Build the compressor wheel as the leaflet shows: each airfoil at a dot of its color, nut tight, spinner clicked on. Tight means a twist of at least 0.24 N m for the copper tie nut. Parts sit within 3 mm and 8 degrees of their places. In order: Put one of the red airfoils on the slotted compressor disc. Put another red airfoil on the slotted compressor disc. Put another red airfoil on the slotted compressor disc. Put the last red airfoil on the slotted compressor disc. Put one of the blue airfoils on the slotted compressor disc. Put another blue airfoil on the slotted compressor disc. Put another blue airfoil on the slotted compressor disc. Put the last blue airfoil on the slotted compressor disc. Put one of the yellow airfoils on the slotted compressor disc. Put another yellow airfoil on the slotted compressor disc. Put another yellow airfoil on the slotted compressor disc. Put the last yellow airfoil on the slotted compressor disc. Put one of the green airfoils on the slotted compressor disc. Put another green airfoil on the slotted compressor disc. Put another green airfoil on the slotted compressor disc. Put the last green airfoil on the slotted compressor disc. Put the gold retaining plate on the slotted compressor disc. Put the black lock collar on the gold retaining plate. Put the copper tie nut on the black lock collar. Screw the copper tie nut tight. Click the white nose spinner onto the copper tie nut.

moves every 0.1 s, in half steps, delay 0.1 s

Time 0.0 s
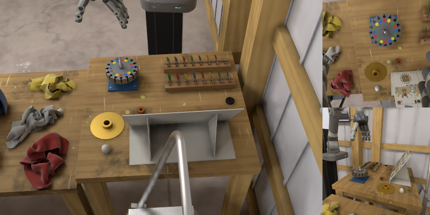C550 R441705533500600500600500491152t500408676i530590678m500590678r470590678e477645625

hold
Ri500503499r500503499
Ri500513494r500513494
Ri500520490r500520490
Ri500528482r500528482
Ri500522485r500522485
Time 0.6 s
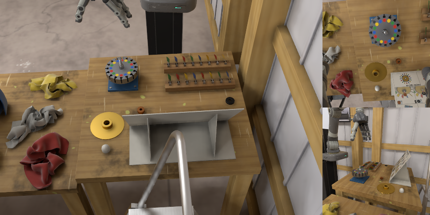C550 R441705533500600500600500491152t500408676i530609669m500590678r470609669e477645625

Ri500515489r500515489
Ri500507494r500507494
hold
Rt500501500m500499500
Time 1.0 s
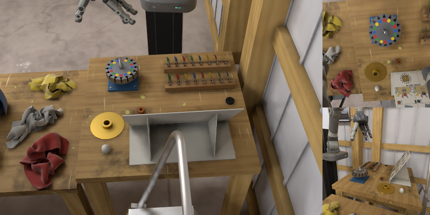C550 R441705533500600500600500491152t500407676i530621660m500590678r470621660e477645625

R516508505500506500500t500509500m500491500
R539520511500514498500t500512500m500488500
R569532520498522496500t500511500m500489500
R592544526498530496500t500509499m500490499
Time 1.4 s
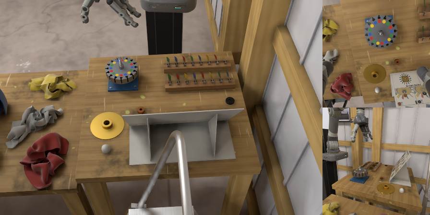C550 R452710536502600499597498478134t500419676i530620661m500577679r470620661e481643629

R606552531499536494500t500508499m500489499
R612554531499538494500t500507500m500489500
R612554531497538494500t500506500m500488500
R610554531497538494500t500507500m500488500
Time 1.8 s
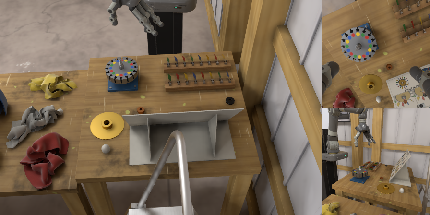C550 R477723543505600496587494450113t500427676i530620661m500563678r470620661e490638640

R610554533497536494500t500508500m500488500
R610554531497536494500t500508500m500495500
R610554531497538494500t500509500m500495500
R610554531495538494500t500509500
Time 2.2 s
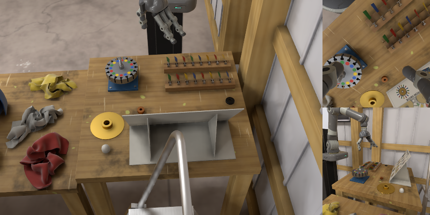C550 R501735550507599492568489428095t500436676i530620661m500555678r470620661e496635648

R610554531494538496500t500509500
R610554533494536496500t500501500m500495500
R610554531494536496500t500509500i500502498m500480498r500502498
R608554531494536496500t500502499i500505496m500500501r500505496
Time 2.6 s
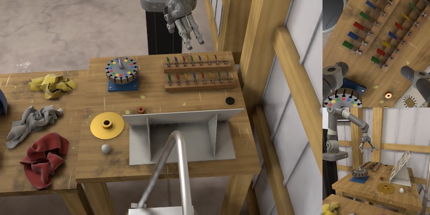C550 R523746556507599487548485413083t500441676i530620661m500548678r470620661e500635652

R602554529494534496500t500503499m500505500
R594554526494532498500t500501500i500505496r500505496
R588560525494530498500i500504496r500504496
R582568523494528498500i500502498r500502498
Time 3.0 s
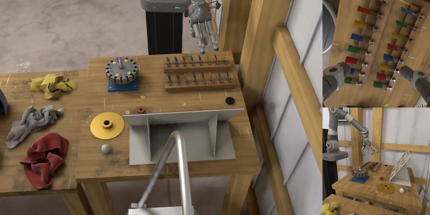C550 R546761562504598481521480404084t500444676i530624658m500552678r470624658e503636647

R577574520494526498500t500501500
R573582520496524498500
R567586518496520498500
R545574512496514500500
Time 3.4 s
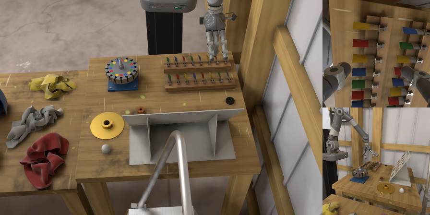C550 R562779566501598478505478403084t500445676i530625657m500553678r470625657e511640633

R522556506498508500500
R506530502
hold
hold
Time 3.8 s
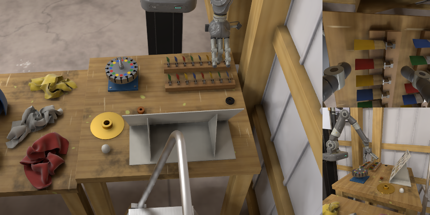C550 R563784567500597477502477403084t500445676i530625657m500553678r470625657e516643628

hold
hold
hold
R500520498498502500500
R498538498t500504500m500496500
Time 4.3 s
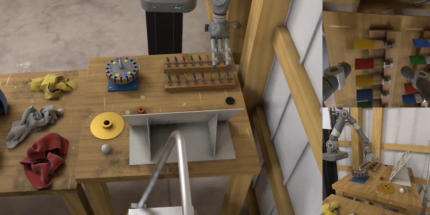C550 R563785567500597477502477403084t500445676i530625657m500553678r470625657e517644627

R498530498t500505500m500495500
R498510500m500495500
R500500502t500505500m500495500
Rt500505500m500495500
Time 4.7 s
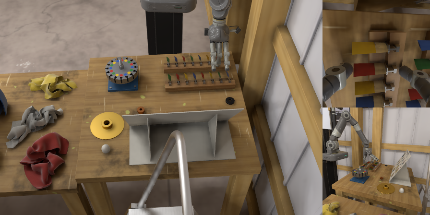C550 R563790566500597477502477403075t500449676i530625657m500548678r470625657e519645625

Rt500505500m500495500
Rt500500499m500499500
Rt500504499i500498501m500493499r500498501
Rt500508499i500493506m500486498r500493506
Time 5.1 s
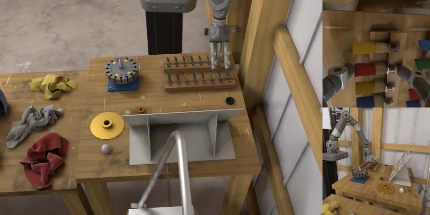C550 R563790566500597477502477403071t500451676i530624657m500546678r470624657e519645625

Rt500513499i500493506m500481497r500493506
Ri500492506r500492506
Rt500513498i500492506m500481497r500492506
Ri500492506r500492506
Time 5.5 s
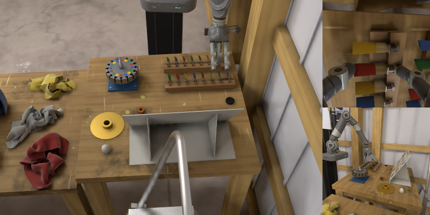C550 R563790566500597476502476403068t500453676i530616664m500544678r470616664e519645625

R500500500502500500500i500492505r500492505
R498496496506500500500i500492505r500492505
R498492496510500501500i500492505r500492505
R500488496508500501500i500492505r500492505
